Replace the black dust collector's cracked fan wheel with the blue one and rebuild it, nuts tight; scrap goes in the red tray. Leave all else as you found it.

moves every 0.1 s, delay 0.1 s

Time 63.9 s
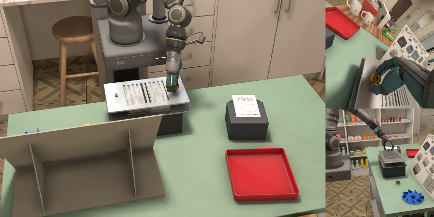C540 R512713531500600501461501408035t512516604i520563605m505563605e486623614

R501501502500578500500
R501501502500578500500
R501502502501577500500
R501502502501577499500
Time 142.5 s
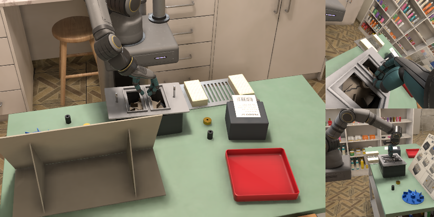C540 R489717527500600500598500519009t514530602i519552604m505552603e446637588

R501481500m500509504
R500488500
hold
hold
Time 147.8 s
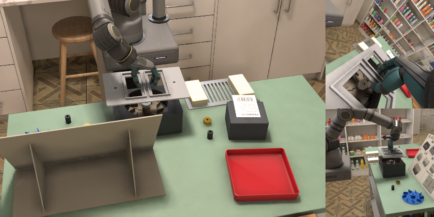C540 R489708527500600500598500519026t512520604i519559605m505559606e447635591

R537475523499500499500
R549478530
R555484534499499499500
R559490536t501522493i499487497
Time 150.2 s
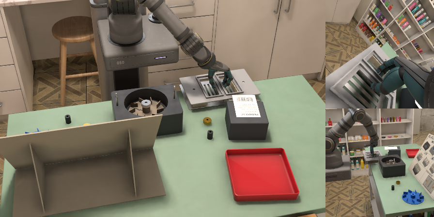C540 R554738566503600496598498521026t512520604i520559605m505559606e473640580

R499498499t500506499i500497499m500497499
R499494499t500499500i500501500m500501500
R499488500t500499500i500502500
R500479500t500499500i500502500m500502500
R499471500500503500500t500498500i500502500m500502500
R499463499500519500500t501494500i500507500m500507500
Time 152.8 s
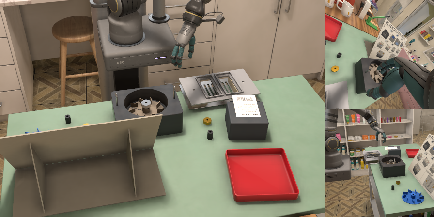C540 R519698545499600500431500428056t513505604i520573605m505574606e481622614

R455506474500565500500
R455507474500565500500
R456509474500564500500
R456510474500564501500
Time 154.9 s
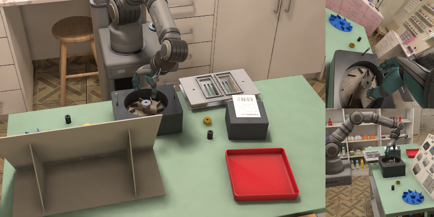C540 R489717528500600500425500566056t513505604i520573605m505574606e488651585

hold
hold
hold
hold
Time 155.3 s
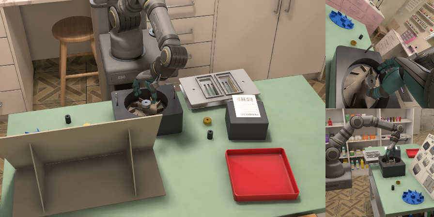C540 R489721528500600500425500566056t513505604i520573605m505574606e488656585

hold
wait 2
R500507499t500507500i500496500m501495499
R501514499
R501517499i500495500m500495500
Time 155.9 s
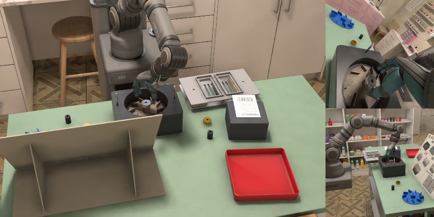C540 R489722528500600500425500566051t513508604i520572605m505571605e488657585

R500515499t500501500i500499500m500499500
R499510500t500506500i500497500m500497500
R499506500t500501500m500498500
Rt500506500i500496500m500496500
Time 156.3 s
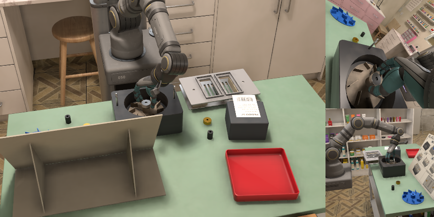C540 R489727527500600500425500566044t513512604i520569605m505568605e489658584

Rt500499500i500499500m500499500
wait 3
Rt500502500i500497500m500497500
Rt500508500i500491500m500492500
Rt500503500i500496500m500496500
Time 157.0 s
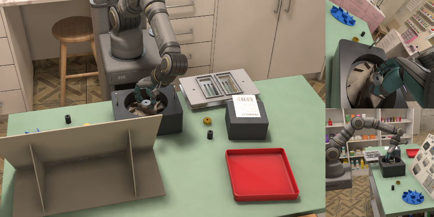C540 R489727527500600500425500566040t513513604i520566605m505566605e489658584

Rt501510498i500495499m500496499
Rt502522494i499490498m500491497
Rt504534487i498484495m499485494
R499500500500499500500t504534486i498484495m499485494
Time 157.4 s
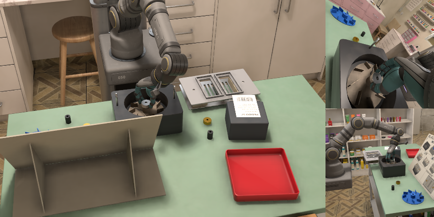C540 R489727527500600500425500566027t513520604i520559605m505559604e489658584

R499500500500493500500t504534485i498483494m499484494
R499500500500485500500i498482494
R499500500501479500500
R499500500500476500500t503534484
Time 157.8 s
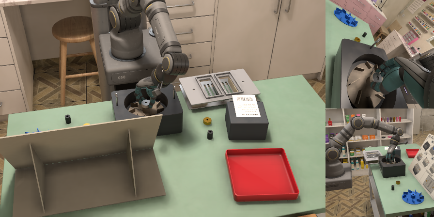C540 R489727527500600500421500562024t514521604i520558605m504558604e489657585

R499500500500475500500
R498500500500474500500
R498500499500473500500t497534484
R498500499500473500500
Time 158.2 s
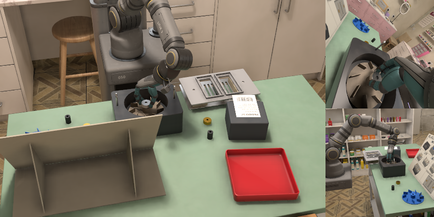C540 R489727528500600500408500539023t519522604i519559605m503556604e489654589

R498500498500479500500
Rt494534484
hold
R499500499
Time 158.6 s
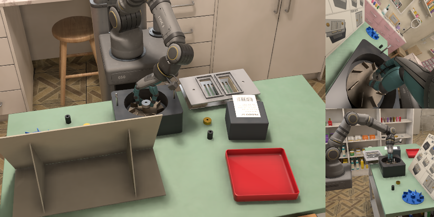C540 R489727528500600500401500516023t518522604i519558605m503556604e488650593

hold
hold
R498500501500484500500t500530487i498485495m501486494
R498500501501466500500t500528489i498486496m501487495
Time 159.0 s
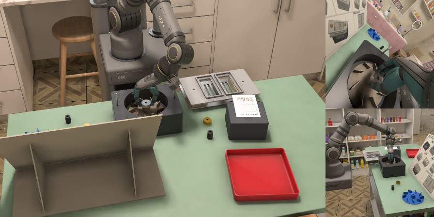C540 R489727527500600500401500514024t511522604i520558605m504558605e488650593

R498500501501447500500t501526490i498488496
R499500501501435500500t502526491i498489497m500488496
R499500501500429500500t503525491m500489496
R499500501500426500500i499490497
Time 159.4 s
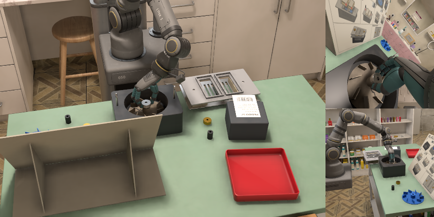C540 R489727527500600500405500469024t509521604i520557605m505558605e484644601

R499500501500426500500t504525492
R499500501500428500500t504524492
R499500501500439500500i498491498
R499500501499453500500t504524492
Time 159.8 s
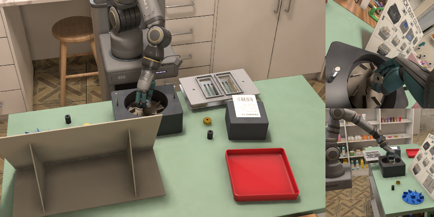C540 R489727527500600501456501410024t510521604i521557605m506558605e474638613

R499500500499464500500
R498500500499470500500
R498500499500472500500t504522493i498489497
R498500499500472500500
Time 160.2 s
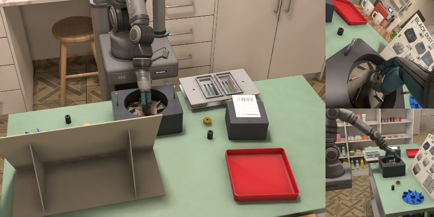C540 R489727528500600501498501400024t511522604i521558605m506559605e471637617

R498500499500471500500
R499500499500470500500
R500500499500469499500
R500500499500469499500
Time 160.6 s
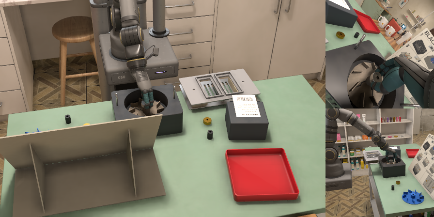C540 R489727528499600501529501404025t513522604i521559605m506559605e469637616

R500500499500461499500
R500500499500448499500
R500500499500435499500
R500500499500428498500
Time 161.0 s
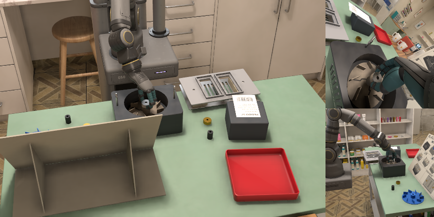C540 R489727527498600500568501426025t513522604i521559605m506559605e468638611

R500500500500425498500
R500500500501425499500
R500500500501425499500
R500500500501425500500
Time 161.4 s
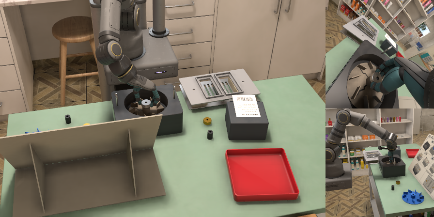C540 R489727527499600499600501497025t513521604i521558605m506558605e464645595

R500500500501425500500
R500500500501425500500
R500500500501439500500
R500500500501461500500
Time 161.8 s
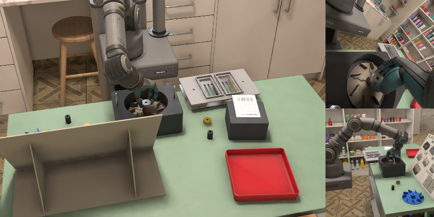C540 R489727527500600499570501571025t513521604i521558605m506558605e465656581

hold
hold
hold
hold
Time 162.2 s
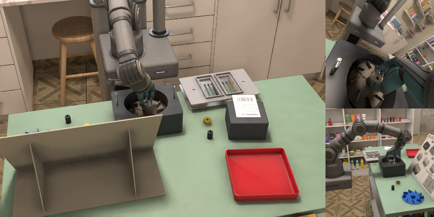C540 R489727527500600500543500590025t513521604i521558605m506558605e467661577

R499500501500501500500t502517495i498492498m500493498
R499500501500504500500t500505499i499498499m500498499
R499500501500513500500t500499500i500501500m500501500
R500500500500525500500t500499500i500502500
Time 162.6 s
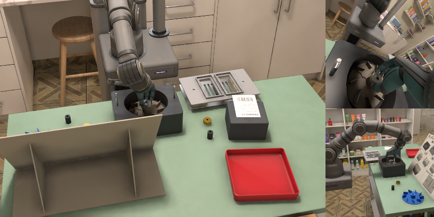C540 R489727527500600500545500590026t513519604i520558605m506559605e467661577

R500500500500544500500t501499500i500502500m500502500
R500500500500560500500t501499500i500503500m500503500
R499499500500572499500t501494500i500506500m500506500
R499499500500577499500i500504500m500505500
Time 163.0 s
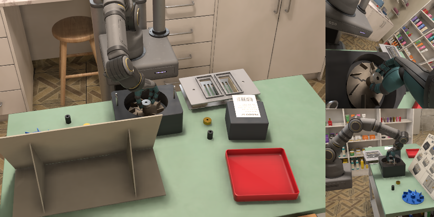C540 R489727527500600499581501559032t513517604i520561605m506561605e464656581

R499499500500579499500m500503501
R499499500500579499500t500499500i500501500
R498499500500580500500
R498499500500578500500t500501500
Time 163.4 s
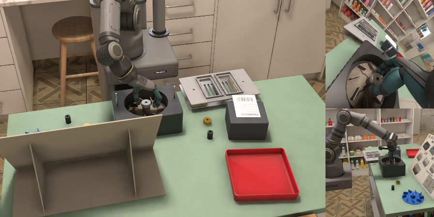C540 R490727527500600500597500478040t513512604i520565605m506565605e463644597

R498499500499567500500
R499499500499554500500
R499499500499544500500
R499500500499539500500
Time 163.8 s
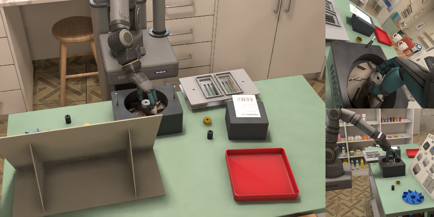C540 R489728528499600501558501419039t513513604i520565605m506565606e467638611

R500499500499536500500
R501499499499532499500
R501498498499530499500
R501499498499528499500
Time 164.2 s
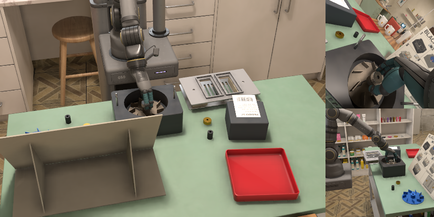C540 R489728528499600501523501403039t513513604i520565605m506565606e469637616

R500499498499528500500
R500499499499531500500
R499499498499541500500
R499499498499553501500
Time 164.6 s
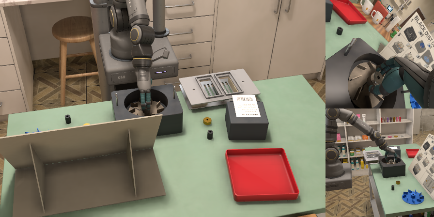C540 R489728528500600501492501400039t513513604i520565605m506565606e471637617

R499498497499564501500
R499498497498572501500
R499499498498576501500
R500500500499579501500
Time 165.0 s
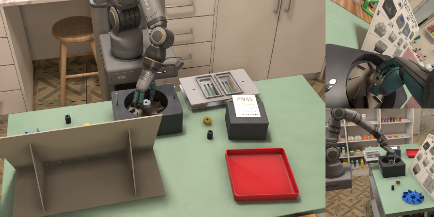C540 R489727527501600501430501428039t513513604i520565605m506565606e476639610

R500500501500579501500
R501500502501580500500
R501501502501579500500
R501501501501578500500
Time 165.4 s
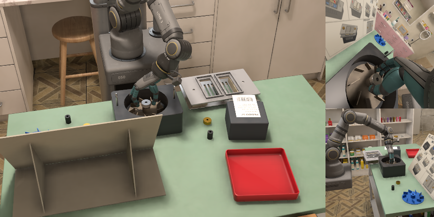C540 R489727527500600499400500507039t513513604i520565605m506565606e485647596

R501501501501561500500
R500500500501538500500
hold
hold
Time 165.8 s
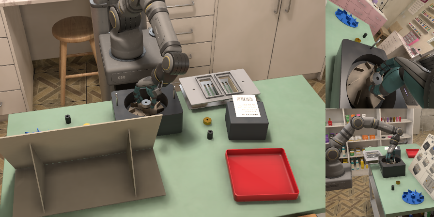C540 R489727527499600500423500564039t513513604i520565605m506565606e489657584

R500500500501502499500
hold
hold
R499500500
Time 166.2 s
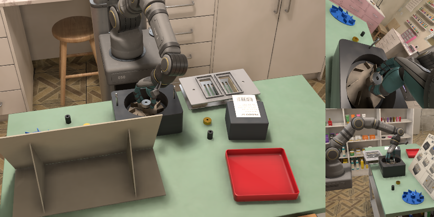C540 R489727527500600501425500567039t513513604i520565605m506565606e489658583

hold
Rt500501500m500498499
Rt500507500i500494500m500494499
R500500500500499500500t500511500i500490500m500495500
R500500500500497500500t499505500m500495500
R500500500500496500500t500499500i500496500m500496500
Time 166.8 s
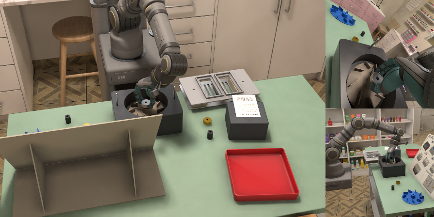C540 R489727527500600501425500566028t513519605i520559605m506561605e489658583

R499500500500491500500i499501500m500495500
R499500500500482500500t500504499i499498500m500499500
R500499499500465500500t500514497i499494498m499496498
R500499499500447500500t501519495i499490498m499493497
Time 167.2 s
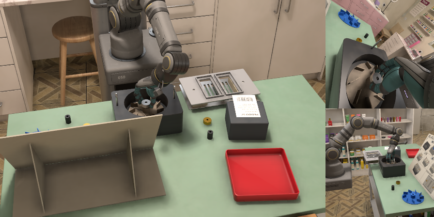C540 R489727527500600501417500556028t513518605i520558606m506558605e489657585

R500499500500432500500
R499499500500425500500i499491498
R499498500500422500500t501518495i499490497m500492497
R500499500500421500500t501521494i499489497m500491497
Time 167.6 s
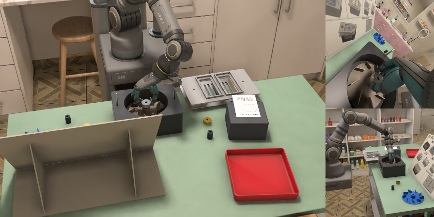C540 R489727527500600500401500488025t513519604i520557605m505558605e487648595

R500499501500420500500t502524492m500490496
R500499501500421500500i498489497
R500499501500431500500
R499499501499445500500
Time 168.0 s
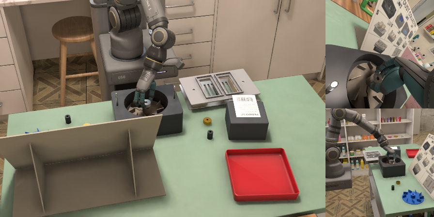C540 R489727527500600501445501416024t513520604i520557605m505557605e477639610

R499499501499457500500
R499499500500464499500
R499499500500467499500t501522493i498486496m500489496
R499499500500469500500
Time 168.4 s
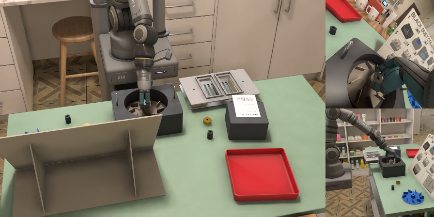C540 R489727528499600501492501400024t514521604i520558606m505558605e472637617

R499499500500471500500
R499499499500472500500
R499499499500473499500
R499499499500472499500
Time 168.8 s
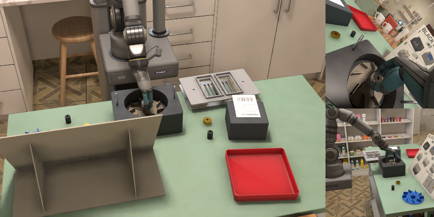C540 R489727528498600500525501403024t513521604i520558606m505558605e470637617

R499499499500468499500
R499499499501455499500
R500499499501441498500
R500499499501429498500
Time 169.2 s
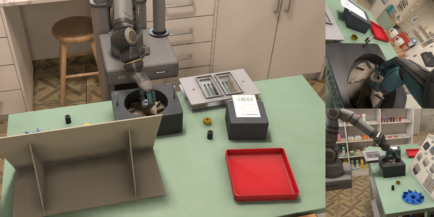C540 R489727528498600500560502420024t514521604i520558606m505559605e468638614

R500499499500424497500t500521493
R500499499500421498500
R499499499501421498500
R499499499501421499500
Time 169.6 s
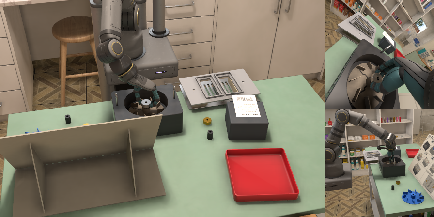C540 R489727527499600499600501490025t513520604i520557605m505557605e465643599

R499499499501421500500
R499499499501421500500
R499499499501426500500
R499499499502448500500
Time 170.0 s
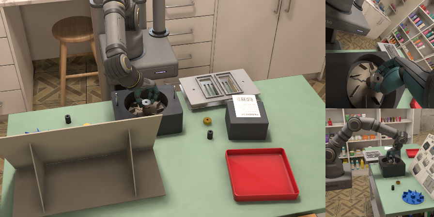C540 R489727527500600499578501562025t513520604i520557605m505557605e465654583

R500499499501471500500
hold
hold
Rt499516496i499491497m501494498
